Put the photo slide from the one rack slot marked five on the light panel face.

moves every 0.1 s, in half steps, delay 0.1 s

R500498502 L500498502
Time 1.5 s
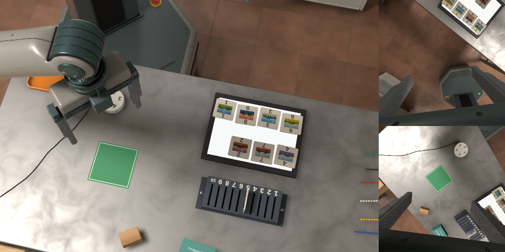C568 R458743354500600500585500553128e381707377 L544744434500600500415500447128e590705499

R508506501504508502500e518492498
R520520498509522505495e528482499
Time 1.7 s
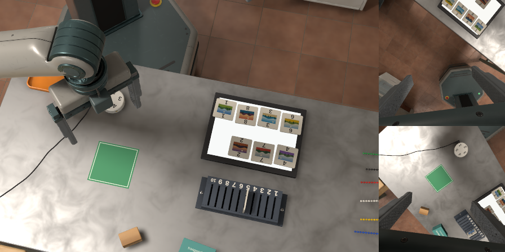C568 R458743354500600500585500553128e381707377 L544744434500600500415500447128e590705499

R540538494519542508500e556468499
R557554488527560509489e576466501
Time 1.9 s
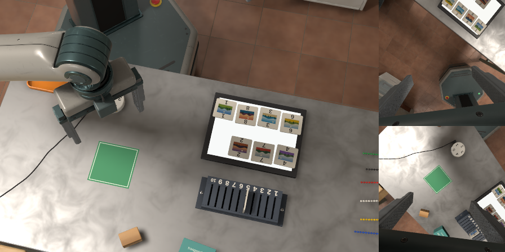C568 R460746354498600504589500546123e383705377 L544744434500600500415500447128e590705499

R571562483533572509500e597488501
R576566481535578507490e603518502
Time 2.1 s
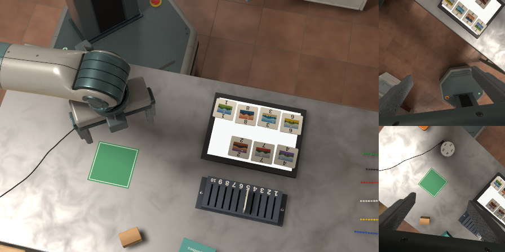C568 R464750353497599511595500533112e389702377 L544744434500600500415500447128e590705499

R581566482536580501500 L498498504
R583566482536580497490
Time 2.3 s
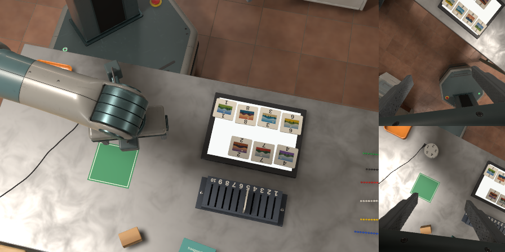C568 R473757351499597526600500502102e398702377 L544744434500600500415500447128e590705499

R583564482535578491500
R585564482535578487490
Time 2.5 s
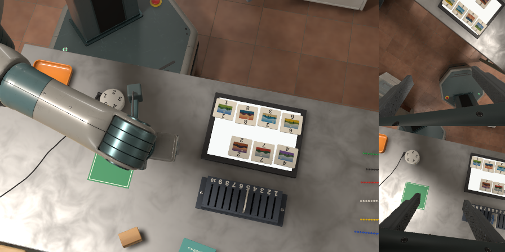C568 R478762349505594534599500484092e406707377 L544744434500600500415500447128e590705499

R584562480533580483500 L498498502
R584560476530580479496
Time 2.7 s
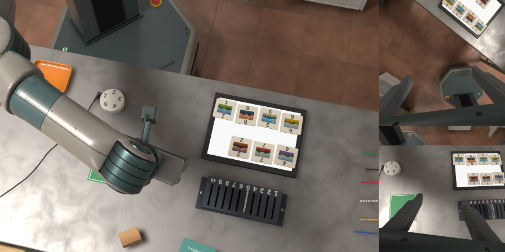C568 R488769347521588543589500455082e412712378 L544744434500600500415500447128e590705499

R582556474528580473500
R580554472523580470500
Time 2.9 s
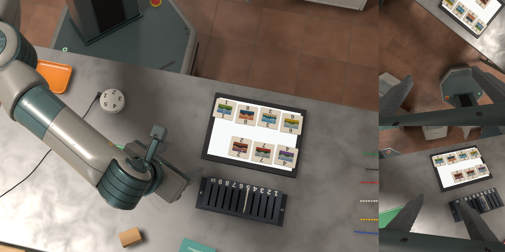C568 R496774344537582543575501434078e413718378 L544744434500600500415500447128e590705499

R576550471521580466500
R571548469517580464500
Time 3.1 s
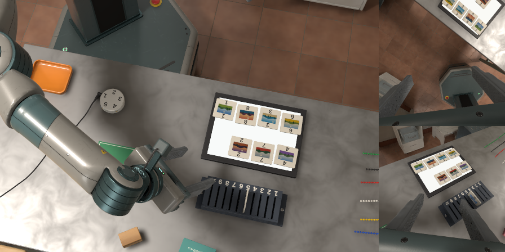C568 R504780341554575538557500418078e409725378 L544744434500600500415500447128e590705499

R565544468512580461500
R559540468508580459500
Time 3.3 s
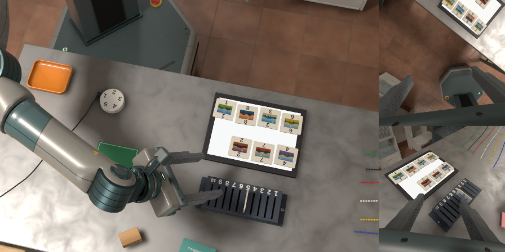C568 R510785338570567526535500406078e401733378 L544744434500600500415500447128e590705499

R547532469504576461500e431564515
R538526474501568464500e451540511
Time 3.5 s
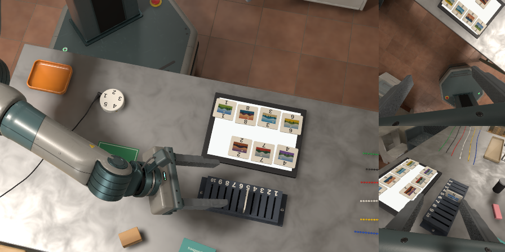C568 R516789335581558508510500401078e394740379 L544744434500600500415500447128e590705499

R528520481497552470500
R523518490496536478500
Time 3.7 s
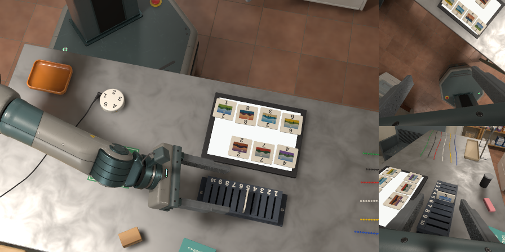C568 R519791332587549491490500401078e388744381 L544744434500600500415500447128e590705499

R516512496497520486500
hold
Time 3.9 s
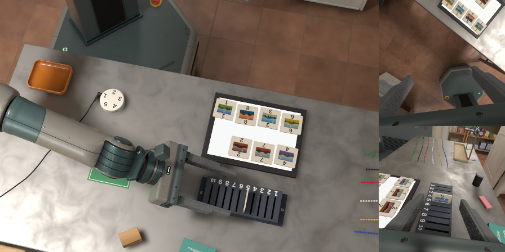C568 R521793331588544482480500402078e387744381 L544744434500600500415500447128e590705499

hold
R498496504500502500500
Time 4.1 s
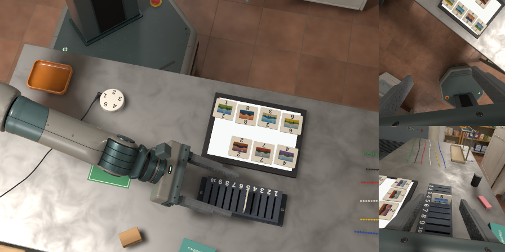C568 R522794331588542480478500402078e387744381 L544744434500600500415500447128e590705499

hold
hold
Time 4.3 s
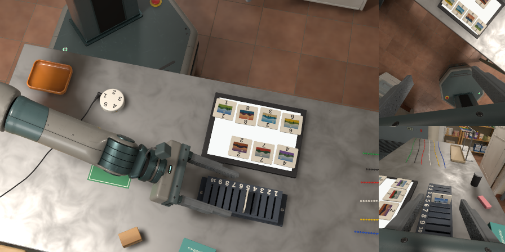C568 R521794331588542479477500403078e387744381 L544744434500600500415500447128e590705499

hold
hold
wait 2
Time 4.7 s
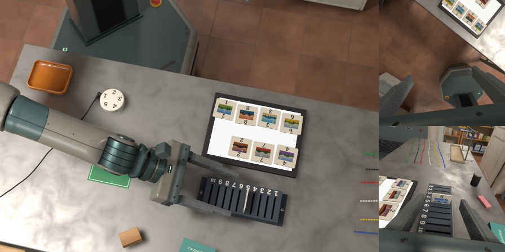C568 R522794331588542479477500403078e387743380 L544744434500600500415500447128e590705499

R499494506
hold
R499494506
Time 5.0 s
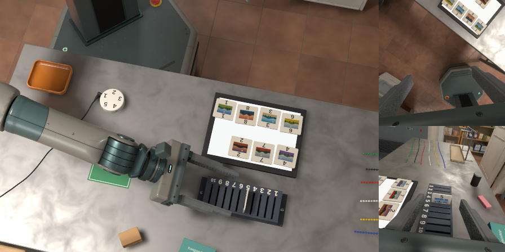C568 R521794331588542479477500403078e387743380 L544744434500600500415500447128e590705499

hold
hold
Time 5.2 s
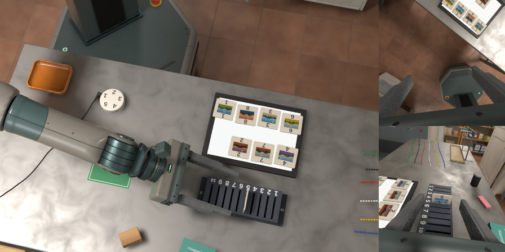C568 R521793331588542479477500403078e387743380 L544744434500600500415500447128e590705499

R510508501500498500486
R522520498
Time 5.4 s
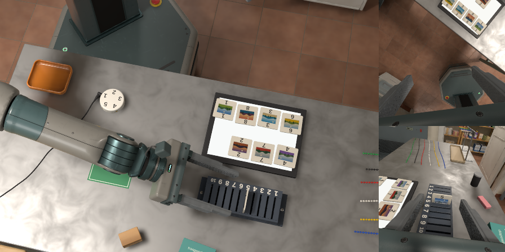C568 R521793331588542479477500403078e387742380 L544744434500600500415500447128e590705499

R528528497
R528522495
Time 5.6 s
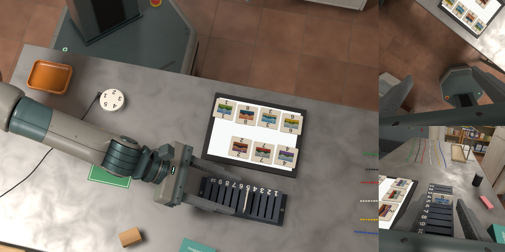C568 R524796331588542480478500402064e389746381 L544744434500600500415500447128e590705499

R522516496
R516510498
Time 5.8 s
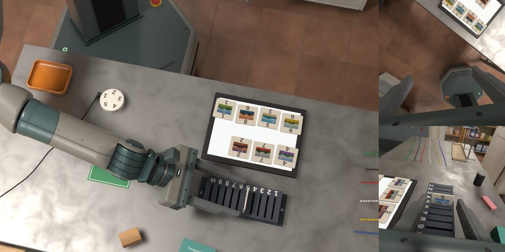C568 R526798330588542480478500402064e392749382 L544744434500600500415500447128e590705499

R508504499
R504500502
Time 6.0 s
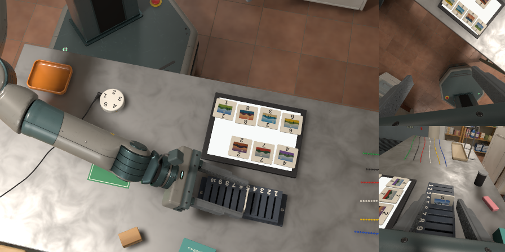C568 R528799330588542480478500402064e394750383 L544744434500600500415500447128e590705499

hold
hold
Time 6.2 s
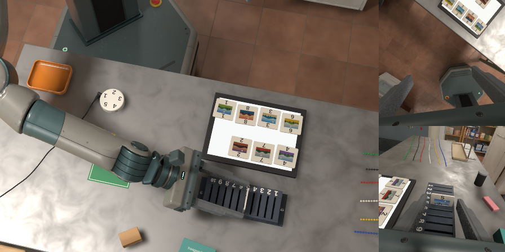C568 R528800330588542480478500402064e395751383 L544744434500600500415500447128e590705499

R500496502500500500478
hold
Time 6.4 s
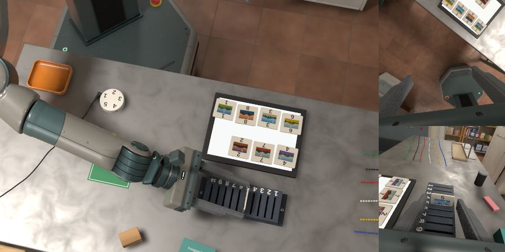C568 R528800330588542480478500402064e395751383 L544744434500600500415500447128e590705499

hold
hold
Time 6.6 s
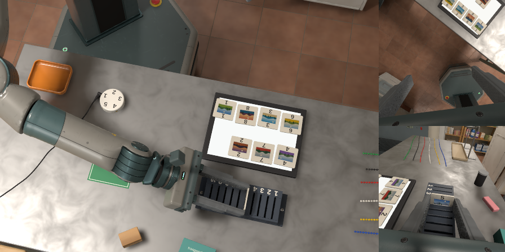C568 R528800329588542480478500402050e395751383 L544744434500600500415500447128e590705499

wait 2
R498486504
R498472504
R498456504
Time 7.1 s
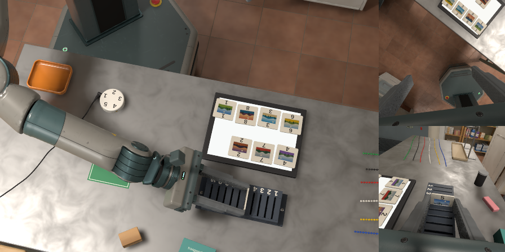C568 R528799330588542480478500402050e395751383 L544744434500600500415500447128e590705499

R498448504500500502500
R499452510501492510500
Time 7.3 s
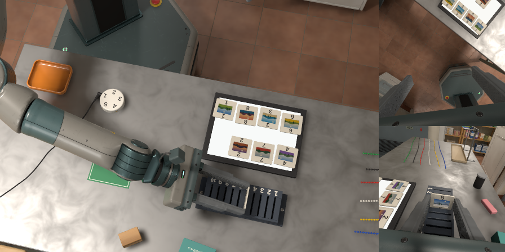C568 R528796330588542480478500402050e395748382 L544744434500600500415500447128e590705499

R496464517502482520500
R495480535503464536500
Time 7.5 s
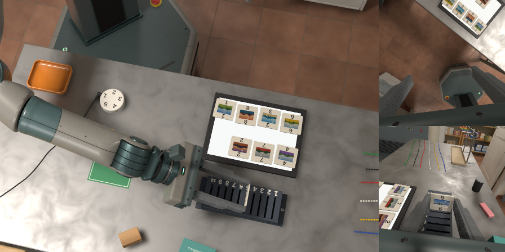C568 R528791330588544481479500402050e394743380 L544744434500600500415500447128e590705499

R491488549505450548500
R488494565501442556500
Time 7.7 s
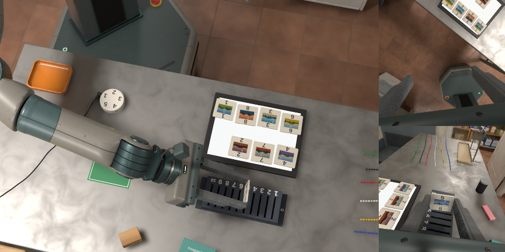C568 R528790332585552489488499401050e396740380 L544744434500600500415500447128e590705499

R483498576496440561500
R480504582488440561500
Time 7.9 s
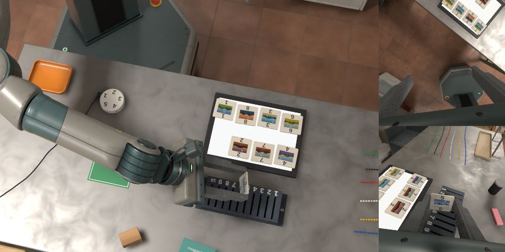C568 R527789337576565504506499400050e403735379 L544744434500600500415500447128e590705499

R476506585482440560500
R474510587477440558500
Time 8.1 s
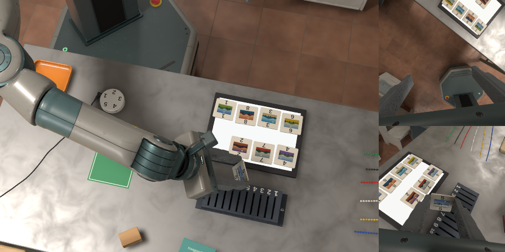C568 R526790344561578515525499403050e412729379 L544744434500600500415500447128e590705499

R472512585471442557500
R474514585467440553500
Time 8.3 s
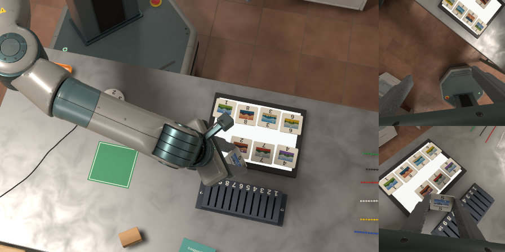C568 R523791352543588519543499410050e420723380 L544744434500600500415500447128e590705499

R476516581463440550500
R477518575458440546500
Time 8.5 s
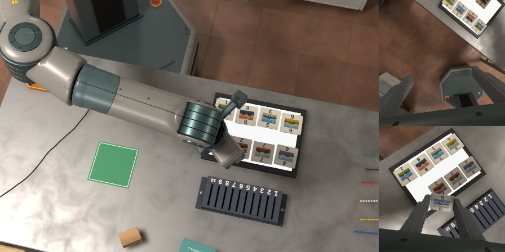C568 R521792359524596516559499419050e426718382 L544744434500600500415500447128e590705499

R480520568454442543500
R483520558449442537500
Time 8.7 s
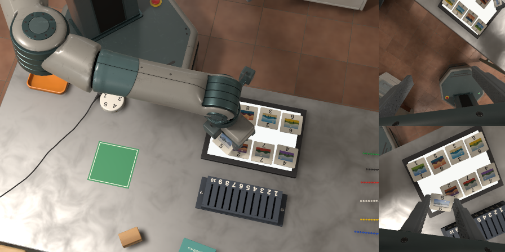C568 R519794366507600507573499432050e432714384 L544744434500600500415500447128e590705499

R486520548449442531500
R489520535452446525500e551474527
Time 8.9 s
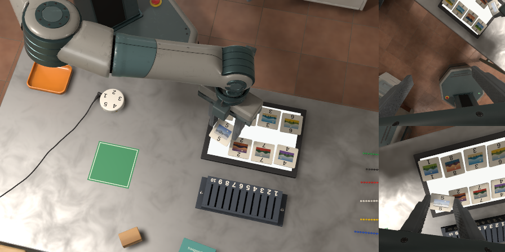C568 R518795371498600495582499443050e438711386 L544744434500600500415500447128e590705499

R492518525458454518500e542480524
R496522517471468511500e534494519
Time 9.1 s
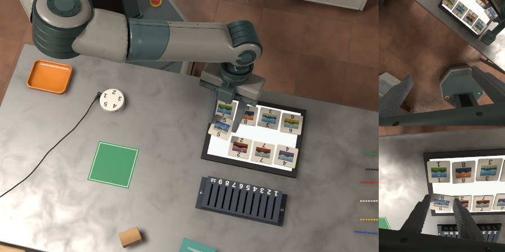C568 R517797375491597478591499459050e442708389 L544744434500600500415500447128e590705499

R497524510482482506500
R497520506492492503500
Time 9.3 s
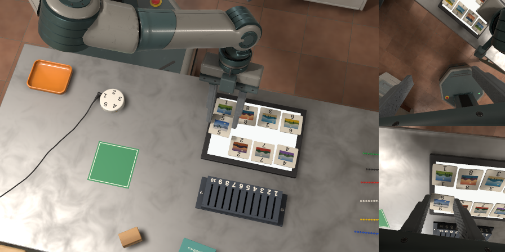C568 R517800377490592462597500474050e445706390 L544744434500600500415500447128e590705499

hold
hold
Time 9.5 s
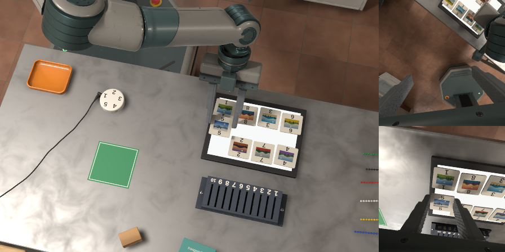C568 R517802377490591459597500477050e447707391 L544744434500600500415500447128e590705499

hold
hold
hold
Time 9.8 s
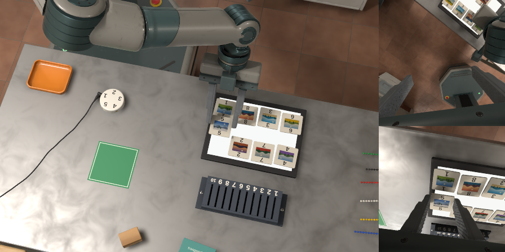C568 R517803378490591459597500478050e447707391 L544744434500600500415500447128e590705499

R496498498
hold
R496498498
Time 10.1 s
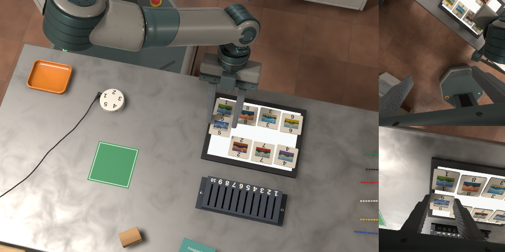C568 R517803378490591459597500477050e447707391 L544744434500600500415500447128e590705499

hold
hold
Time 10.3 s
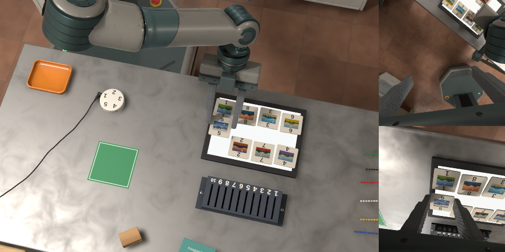C568 R517803377490591459597500477050e446707391 L544744434500600500415500447128e590705499

R498504498
R498510498
R498514498
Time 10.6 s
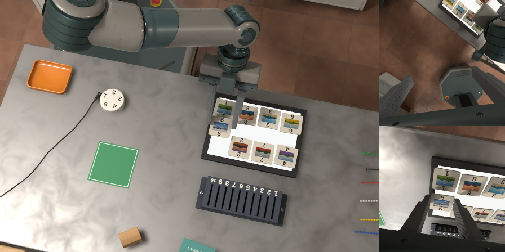C568 R517803377490591459597500477050e446707391 L544744434500600500415500447128e590705499

R498512500
R498508500
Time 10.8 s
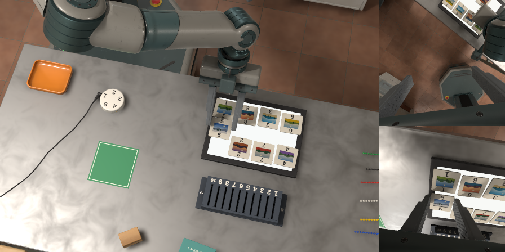C568 R517804377490591459597500477050e447708391 L544744434500600500415500447128e590705499

hold
hold
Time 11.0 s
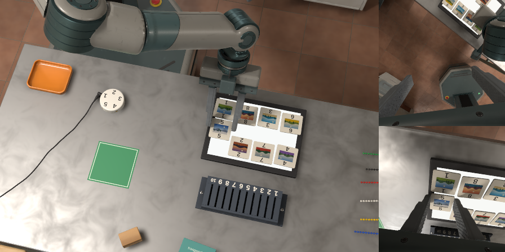C568 R517805377490591459597500477050e447709391 L544744434500600500415500447128e590705499

hold
R498500502500500500514
R498500502500500500511
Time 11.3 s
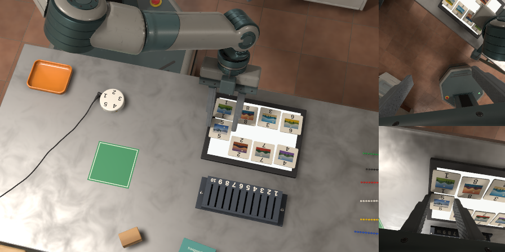C568 R517806377490591459597500477050e447709391 L544744434500600500415500447128e590705499

hold
hold
